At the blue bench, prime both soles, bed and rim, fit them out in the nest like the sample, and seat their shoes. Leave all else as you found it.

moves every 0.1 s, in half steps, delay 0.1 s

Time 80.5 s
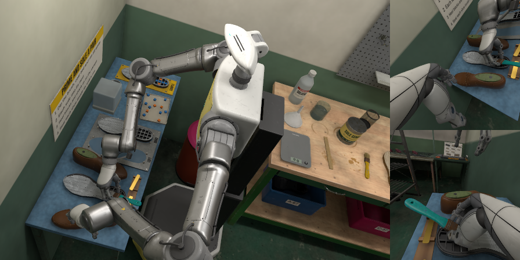C550 R499850423544588484463502407022t515531634i526569635m508570635r489546560e502758528 L474809369513598488572482433081t511498634i525400636m507400636r489400631e548709316

R550470497501478499500t497541481e484464482
R533460500501488499500t497541481i497480492e486468497
R516470502t497541481e492480500
Rt497541481e497494497
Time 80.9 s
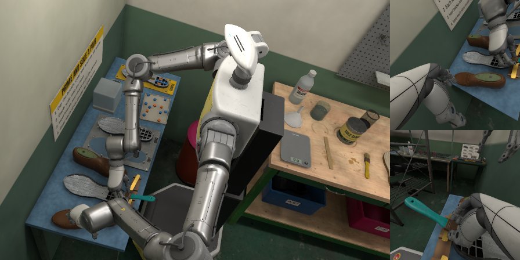C550 R506844423546588489473502404022t515531634i526569635m508570635r489546560e499751526 L474809369513598488572482433081t511498634i525400636m507400636r489400631e548709316

Rt497541481
Rt497541481
Rt497541481
Rt497541481
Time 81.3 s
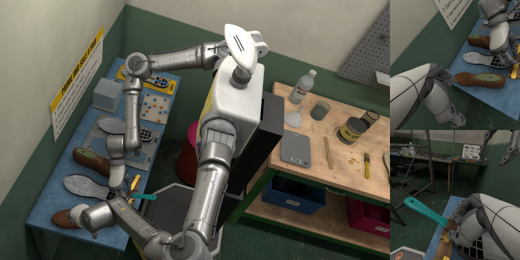C550 R506844423546588490473503404022t515531634i526569635m508570635r489546560e499751526 L474809369513598488572482433081t511498634i525400636m507400636r489400631e548709316

Rt497541481
Rt497541481
Rt497541481
R504498502t497541481
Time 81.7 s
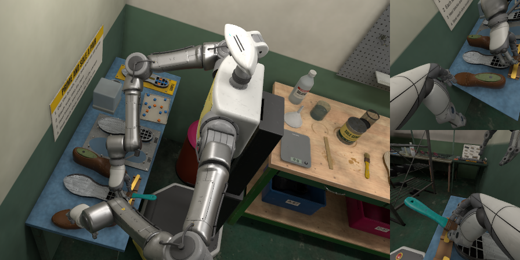C550 R506844423546588490473503404022t515531634i526569635m508570635r489546560e499751526 L474809369513598488572482433081t511498634i525400636m507400636r489400631e548709316

Rt497541481
Rt497541481
Rt497541481e511524512
Rt497541481e529558528
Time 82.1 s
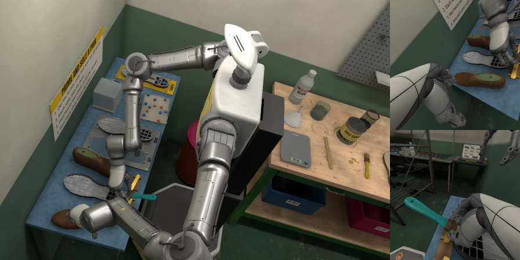C550 R507844423546588490473503404022t515531634i526569635m508570635r489546560e500753527 L474809369513598488572482433081t511498634i525400636m507400636r489400631e548709316

R504496502t497541481e541578532
Rt497541481e550582527
Rt497541481e555584517
Rt497541481e559580508
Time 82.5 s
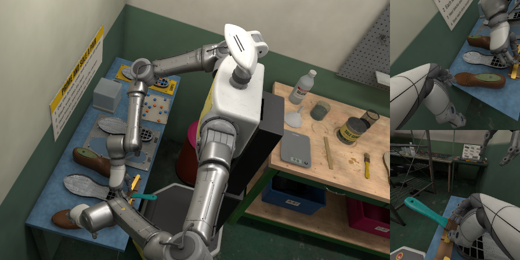C550 R507844423546588490473503404022t515531634i526569635m508570635r489546560e510771534 L474809369513598488572482433081t511498634i525400636m507400636r489400631e548709316

Rt497541481e564578498
Rt497541481e567574489
Rt497541481e561564484
Rt497541481
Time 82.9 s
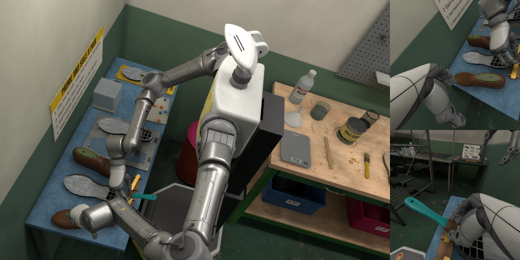C550 R507844423546588489473503404022t515531634i526569635m508570635r489546560e524787533 L474809369513598488572482433081t511498634i525400636m507400636r489400631e548709316

R501500501t497541481
Rt498541481
R501498501t498541481
Rt498541481
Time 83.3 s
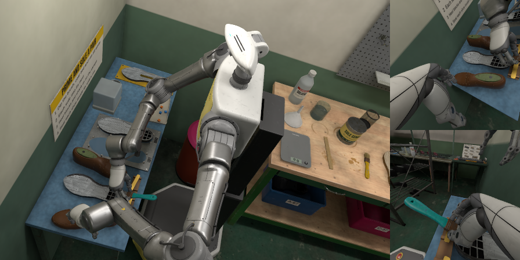C550 R507844423546588490473503404022t515531634i526569635m508570635r489546560e525787532 L474809369513598488572482433081t511498634i525400636m507400636r489400631e548709316

R487496504500508500500t498541481
R454494510499522499500t498541481
R430494516499534499500t498541481
R422496519500538500500t498541481
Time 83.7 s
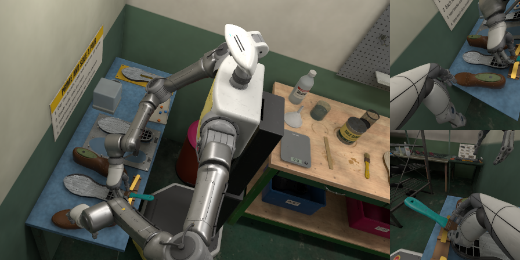C550 R498843424545588483460503409022t515531634i526569635m508570635r489546560e526788534 L474809369513598488572482433081t511498634i525400636m507400636r489400631e548709316

R423496517500538503500t498541481
R423494514500538503500t498541481
R424496516500538500500t498541481
R424496516500538500500t498541481
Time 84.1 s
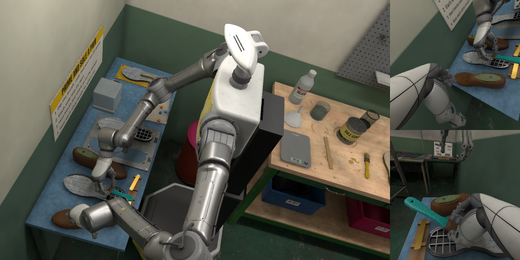C550 R480843427539588471436503423022t515531634i526569635m508570635r489546560e527789534 L474809369513598488572482433081t511498634i525400636m507400636r489400631e548709316

R423496517500540503500t498541481
R423496514500540503500t498541481
R425500513500538500500t498541481
R424506516500538500500t498541481
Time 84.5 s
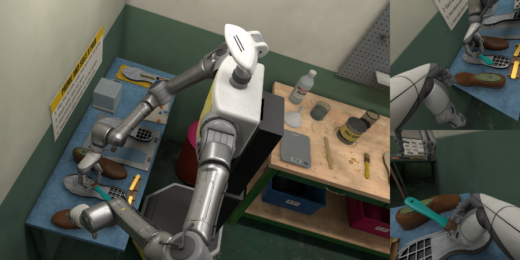C550 R462842430529588461417503445022t515531634i526569635m508570635r489546560e528791529 L474809369513598488572482433081t511498634i525400636m507400636r489400631e548709316

R423510514501540501500t498541481
R423514514501540501500t498541481e494492456
R432518512500536503500t498541481e483482464
R446522510500528503500t498541481e480480470
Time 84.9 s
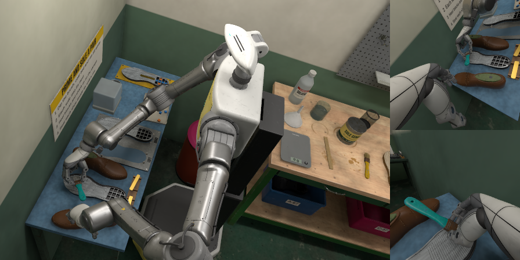C550 R445846433518588455405504470022t515531634i526569635m508570635r489546560e527789521 L474809369513598488572482433081t511498634i525400636m507400636r489400631e548709316

R467522512500518503500t498541481e482484484
R494514517500504503500t498541481e483486511
R515506525501492501500t498541481e486490535
R528500524500488500500t498541481e494496541
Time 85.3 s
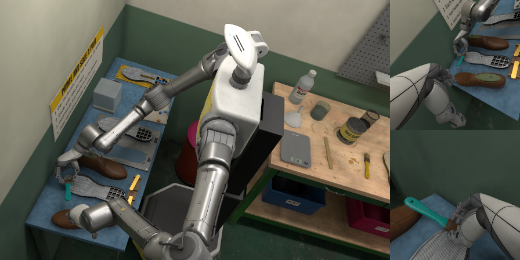C550 R441849435514588454403503476022t515531634i526569635m508570635r489546560e524786524 L474809369513598488572482433081t511498634i525400636m507400636r489400631e548709316

R543498520499484501500t498541481e503502544
R560498518497480500500t498541481
R573498511499476499500t498541481m497480491
R581496501499472499500t499541481
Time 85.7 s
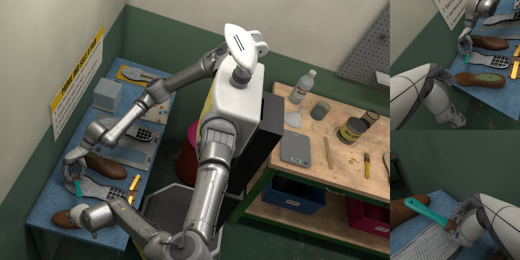C550 R451850439519588456407502463022t515531634i526569635m508570635r489546560e526788536 L474809369513598488572482433081t511498634i525400636m507400636r489400631e548709316

R584496490499470499500t499541481m498481491
R583496477499468499500t498541481
R566496477500474497500t498541481
R534498487500486497500t498541481m500482492
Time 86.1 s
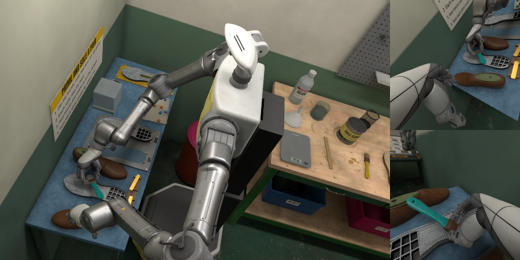C550 R470849436529587462418503443022t515531634i526570635m505570635r489546560e527787541 L474809369513598488572482433081t511498634i525400636m507400636r489400631e548709316

Rt498541481
Rt498541481
Rt498541481
Rt498541481
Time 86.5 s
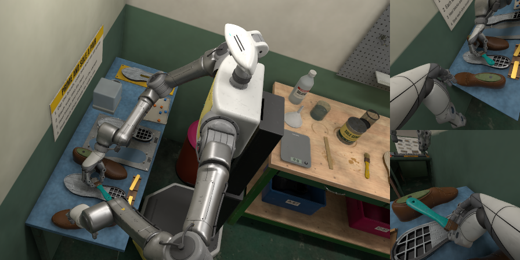C550 R471849435531587462419503441022t515532634i526570635m505570635r489546560e526787541 L474809369513598488572482433081t511498634i525400636m507400636r489400631e548709316

R507498499t498541481
R532496487500488500500t498541481
R562496475499476501500t498541481e484488501
R579496478497472500500t498541481
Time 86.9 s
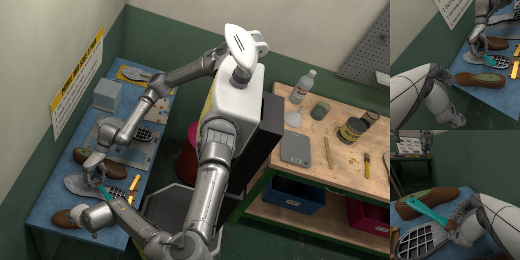C550 R478849433534587465425503434022t515532634i526570635m505570635r489546560e525786541 L474809369513598488572482433081t511498634i525400636m507400636r489400631e548709316

R584496490499472499500t497541481
R586494499499470499500t497541481
R586496501499470499500t497541481
R585496497500470497500t497541481
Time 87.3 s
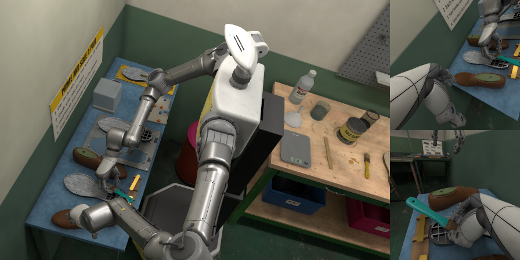C550 R496848431541587472440502420022t515531634i526570635m505570635r489546560e524785545 L474809369513598488572482433081t511498634i525400636m507400636r489400631e548709316

R580496491500470497500t497541481
R563496485500476497500t497541481
R546496482499480499500t497541481
R533496477499482499500t497541481
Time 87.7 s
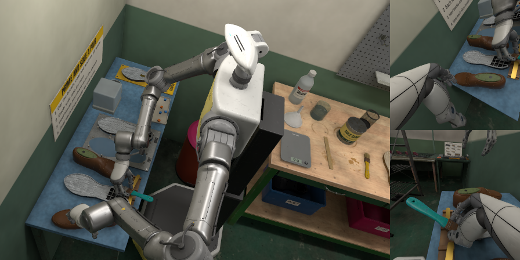C550 R510848428546587480456503410022t515531634i526570635m505570635r489546560e522782544 L474809369513598488572482433081t511498634i525400636m507400636r489400631e548709316

R525496471499484499500t497541481
R514498465500484497500t497541481
R503496462501484499500t497541481
R493488469500486500500t497541481
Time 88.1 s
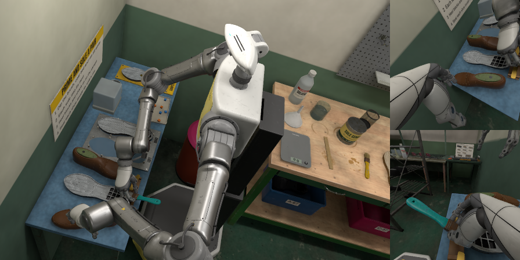C550 R513848421549586486468503405022t515531634i526570635m505570635r489546560e516779534 L474809369513598488572482433081t511498634i525400636m507400636r489400631e548709316

R485478481500490500500t496541481e471468467
R476468509500502500500t496541481e479472506
R472464540499516501500t496541481
R465468571499526501500t496541481
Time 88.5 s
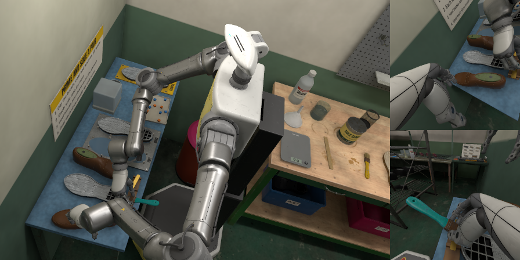C550 R508842422548586486467503406022t515531634i526570635m505570635r489546560e513774536 L474809369513598488572482433081t511498634i525400636m507400636r489400631e548709316

R459476588501534501500t496541481
R454480595501538501500t496541481
R454482595500538500500t496541481i497479492
R453480593500538500500t496541481
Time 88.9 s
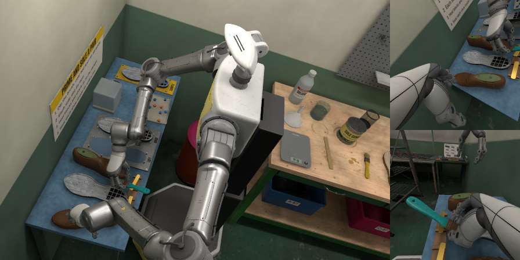C550 R497837441542587474443503418022t515531634i526570635m505570635r489546560e521776557 L474809369513598488572482433081t511498634i525400636m507400636r489400631e548709316

R454480595501538501500t496541481
R454482595501538501500t496541481
R454482595501538501500t496541481
R454482595501538501500t495541481
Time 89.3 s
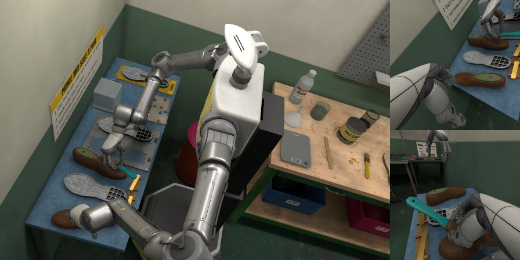C550 R486833461532587464422503438022t515531634i526570635m505570635r489546560e533779573 L474809369513598488572482433081t511498634i525400636m507400636r489400631e548709316

R457482589501536501500t495541481
R474488557500524500500t495541481
R491496522t495541481
Rt495541481
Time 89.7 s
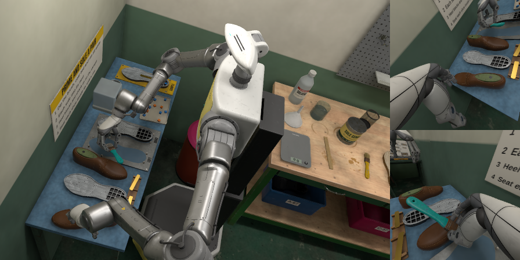C550 R480831473525588459412503452022t515531634i526570635m505570635r489546560e540779579 L474809369513598488572482433081t511498634i525400636m507400636r489400631e548709316

R503498500501500501500t495541481
Rt495541481
Rt495541481
R504500504500498500500t495541481 L504498507t500501500i500498500m499499500r500499500
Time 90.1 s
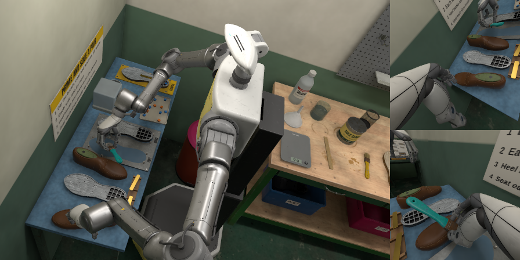C550 R480831473525588459412503453022t515531634i526570635m505570635r489546560e540779579 L474809369513598488572482433081t511498634i525400636m507400636r489400631e548709316

R508506529501476504500t495541481 L502516540501518501500
R514510558503454509500t495541481 L499534578506538503500
R514512577504444510500t495541481 L497544599508548503500t500501500r500499500
R514514583504440510500t495541481 L498544600508550503500
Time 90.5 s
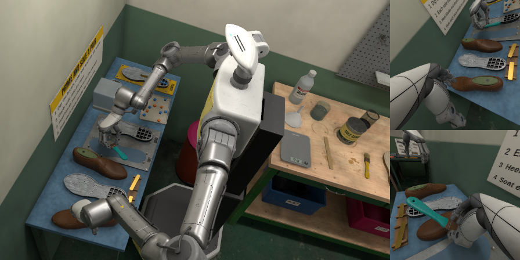C550 R482833481529590467425500434022t515531634i526570635m506570635r489546560e533764588 L474814380510599489559485420083t511499634i525399636m506399636r489399631e543725317

R514512583505440509500t495541481 L498546598508548503500
R517510580505442509500t495541481 L500548596508546503500
R520510577504440510500t495541481 L501552592508546503500
R522510576504440510500t495541481 L501556589508544503500
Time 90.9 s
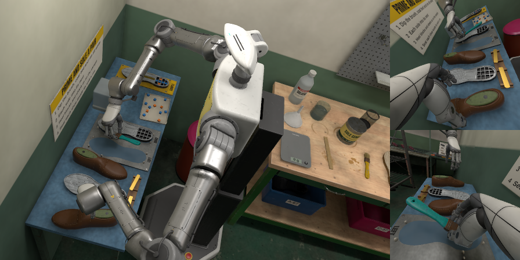C550 R485837502532594486465498406022t515531634i526570635m506570635r489546560e525747591 L472827404504600493522492403084t510499634i525399636m506399636r489398631e532744325

R522510576505440509500t495541481 L499560589508542503500
R522512579505438509500t495541481 L499562589507544502500
R522514579503438509500t495541481 L499562586507544502500
R522514579500440508500t495541481 L499560583508540503500
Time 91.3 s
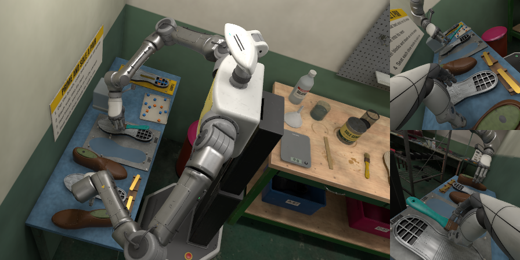C550 R489839517528596501504500400022t515531634i526570635m506570635r489546560e527748592 L472839421501600497493497400084t510499634i525399636m506399636r489398631e520760338

R523514580498440507500t495541481e497500497 L501538554506526503500
R523514580496440507500t495541481e497498497 L502510520
R523512580493440507500t495541481e499500499
R524514579493440507500t495541481e500502500
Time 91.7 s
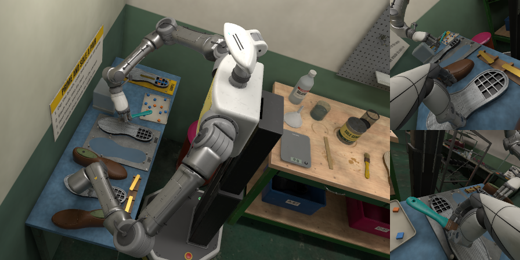C550 R493843534519598508546498411022t515531634i526570635m506570635r489546560e528747594 L471846431500600500477500403084t510499634i525399636m506399636r489398631e516765345

R523514580493440507500t495541481
R521514581494440505500t495541481
R521516581494440505500t495541481
R521514581493440507500t495541481 L503498500
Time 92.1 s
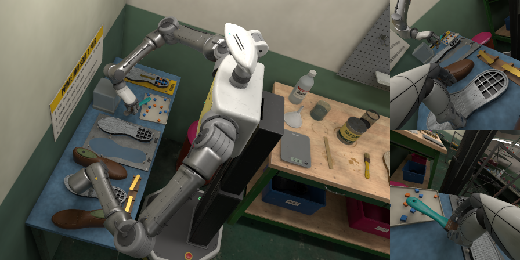C550 R497847553509599508583497445022t515531634i526570635m506570635r489546560e530747596 L471846431500600500478500403084t510499634i525399636m506399636r489398631e516765344

R523514583493440507500t495541481e509490513
R520516580493442507500t495541481
R511524561494456505500t495541481
R503534535498472504500t495541481
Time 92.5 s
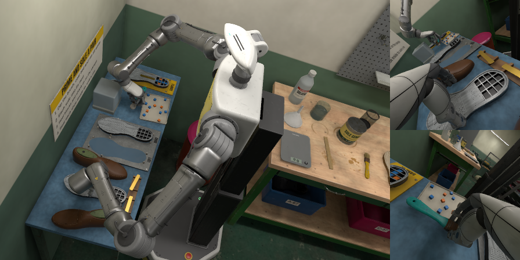C550 R500850568502600504598499478022t515531634i526570635m506570635r489546560e533746599 L472846431500600500478500403084t510499634i525399636m506399636r489398631e516765344

R499536517501486501500t495541481
R500530506t498534487i498483494m500485494
R501518501t497513496i499493498m500494498
Rt500499500i500501500m499500500
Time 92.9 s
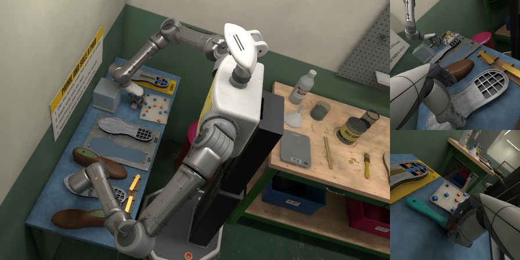C550 R500857571501600504599500487022t515531634i526569635m506570635r489546560e532750596 L471846431500600500478500403084t510499634i525399636m506399636r489398631e516765344

Rm500501500
Ri500501500m500501500
Rt500501500i500501500m500501500
Rt500499500i500502500m500502500
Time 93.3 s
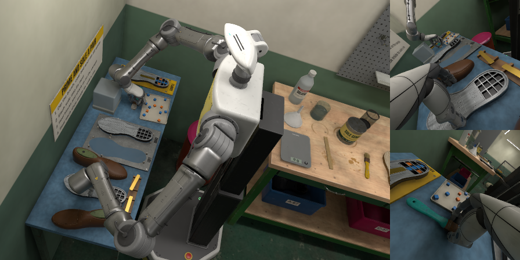C550 R500858571500600504599500487027t515529634i526572635m506572635r489546560e532750596 L471846431500600500478500403084t510499634i525399636m506399636r489398631e516765344

Rt499494500i500506500m500506500r500499503
Rm501506500r500498506
Rt499497500m501504500r500498508
Ri499500500r500498507
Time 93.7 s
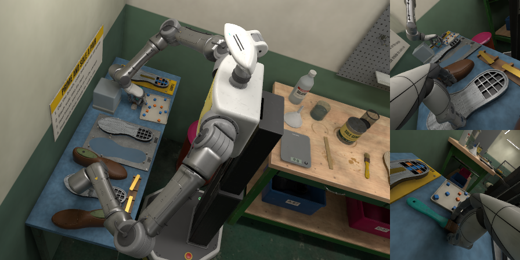C550 R500858571500600504599500487038t514523634i526577635m506577635r489544566e532750596 L471846431500600500478500403084t510499634i525399636m506399636r489398631e516765344

Rm501501500r500499505
hold
R503488500
R503478500r500500501
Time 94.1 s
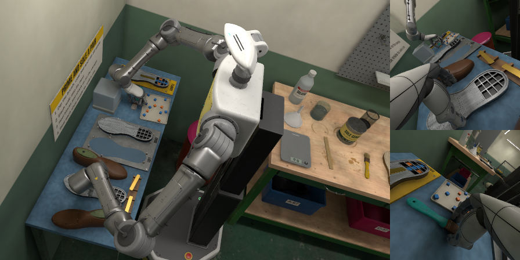C550 R500857571501600504599500487037t514524634i525577635m507578635r489543571e532750597 L471846431500600500478500403084t510499634i525399636m506399636r489398631e516765344

R503482500
Rm500499500
hold
hold
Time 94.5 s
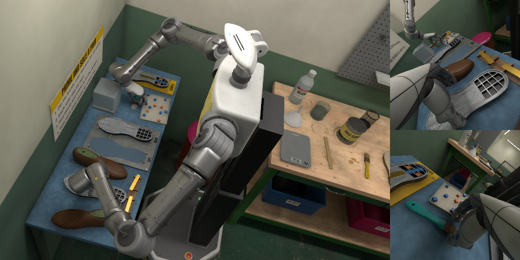C550 R500855571500600504599500487037t514524634i525577635m507577635r489543571e533748598 L471846431500600500478500403084t510499634i525399636m506399636r489398631e516765344

hold
hold
R501498499
R500498497
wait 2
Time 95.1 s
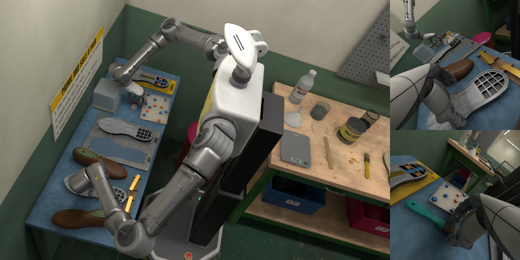C550 R500855571501600504599500487037t514524634i525577635m507577635r489543571e533748597 L471846431500600500478500403084t510499634i525399636m506399636r489398631e516765344

hold
R506478500500504500500
R511460500500512500500
R517466498499528501500
R521484499499546501500e525486523
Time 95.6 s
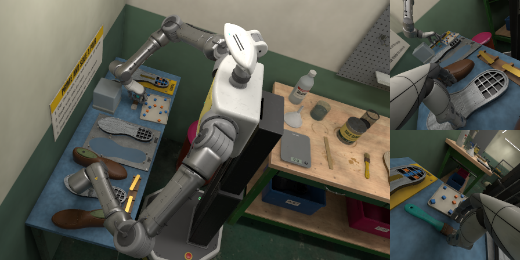C550 R501849571500600504597501477037t514524634i525577635m507577635r489543571e536745601 L471846430500600500478500403084t510499634i525399636m506399636r489398631e516765344

R523492501500556500500e529490522
R521492499497558500500e537494525
R523494498497558500500e542492527
R524494499499558501500
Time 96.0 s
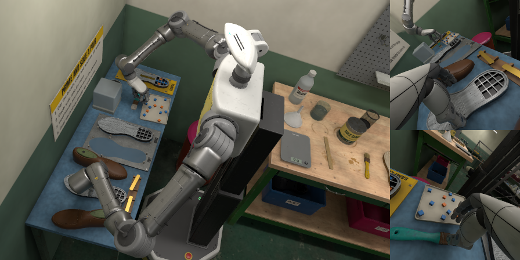C550 R505848571502600503582501443037t514524634i525577635m507577635r489543571e544742607 L471846431500600500478500403084t510499634i525399636m506399636r489398631e516765344

R523492501499558501500
R523492501499558501500
R523494498499558501500
R523494498499556501500e546482523
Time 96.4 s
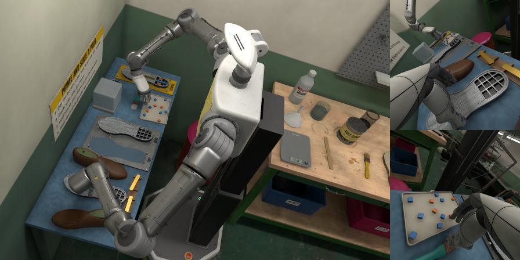C550 R510846570502600502545501411037t514524634i525577635m507577635r489543571e556739614 L471846431500600500478500403084t510499634i525399636m506399636r489398631e516765344

R523494498499556501500e547478521
R524494499499558501500e549478520
R524492499499558501500
R523492498499558501500
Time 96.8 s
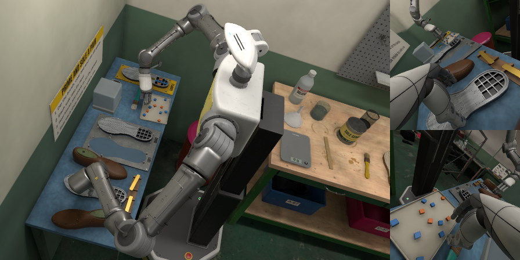C550 R514846570503600501508501400037t514524634i525577635m507577635r489543571e567733618 L471846431500600500478500403084t510499634i525399636m506399636r489398631e516765344

R523494498499558501500
R524494499501556501500
R521494499501550501500
R517496498500544503500
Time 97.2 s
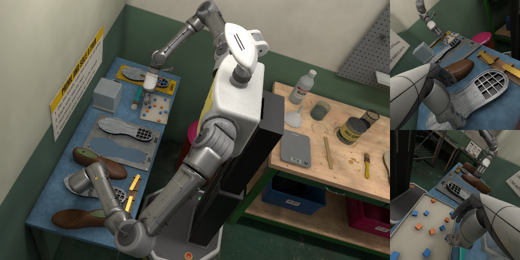C550 R519844570503600500466501406037t514524634i525577635m507577635r489543571e576727621 L471846431500600500478500403084t510499634i525399636m506399636r489398631e516765345

R517498498500540503500
R517496495499538501500e569524504
R519494494499538501500e598550499
R521494496500542503500e605556492
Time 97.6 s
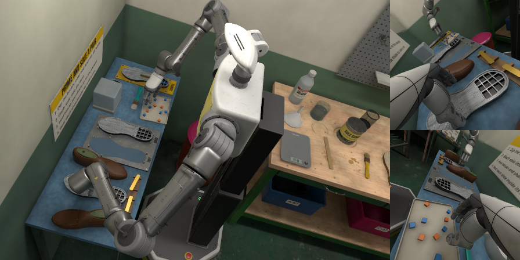C550 R522843570503600499437501423037t514524634i525577635m507577635r489543571e589731621 L471846431500600500478500403084t510499634i525399636m506399636r489398631e516765344

R521496496503548503500e610564482
R521496496503554503500
R521496499503556503500
R523494501503558503500
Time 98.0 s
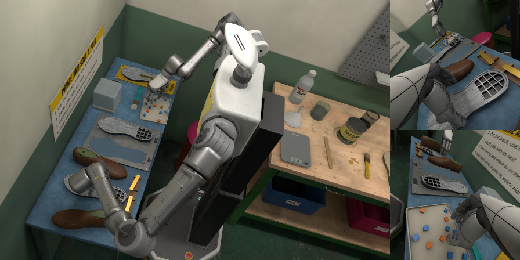C550 R526842569502600498412501452037t514524634i525577635m507577635r489543571e613745616 L471846431500600500478500402084t510499634i525399636m506399636r489398631e516765345

R523494501503560503500
R523496501503560503500
R524496502504560502500
R524496502503558500500
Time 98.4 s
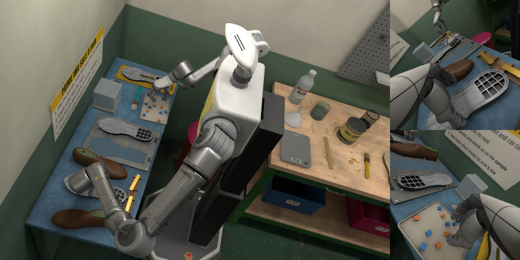C550 R531841569500600498400500494037t514524634i525577635m507577635r489543571e634762601 L472846431500600500478500403084t510499634i525399636m506399636r489398631e516765345

R524494499503558500500
R521496499503554500500
R514498500503532500500
R506500500504512499500
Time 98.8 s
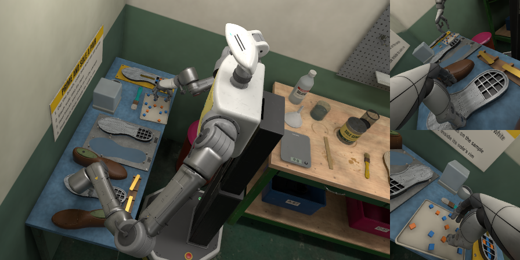C550 R534840569499600499404500529037t514524634i525577635m507577635r489543571e643775585 L471846430500600500478500403084t510499634i525399636m506399636r489398631e516765345

hold
R503500500
Ri500501500
Rt499496501i499507502m499495497
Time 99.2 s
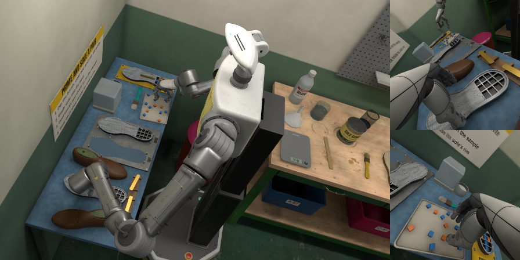C550 R534840569500600500405500530037t514524634i525577635m507577635r489543571e643776584 L471846431500600500478500403084t510499634i525399636m506399636r489398631e516765345

Rt497485502i497518503m498481485
Rt496474501i495526501m499471463
Rt495472498i494527497m500479459
Rt497481497i494517496m501491465
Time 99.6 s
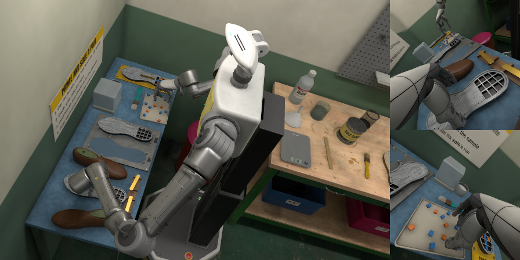C550 R535840569500600500405500530061t510499635i520605637m506548599r489543571e643776584 L471846431500600500478500403084t510499634i525399636m506399636r489398631e516765345

Rm501498484
Rm501498493
Rm500500496
Rt500502501i500498501 L501504499
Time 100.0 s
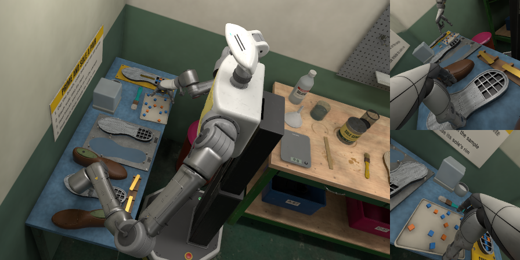C550 R535840569500600500405500530073t509490633i516612634m507546582r489543571e643776584 L471846431500600500478500403084t510499634i525399636m506399636r489398631e516765345

Rt501506501i500495501 L501520499
Rt502509501i500492501 L501534499
Rt502509500i500490500 L499536499
Ri500490500 L499532499
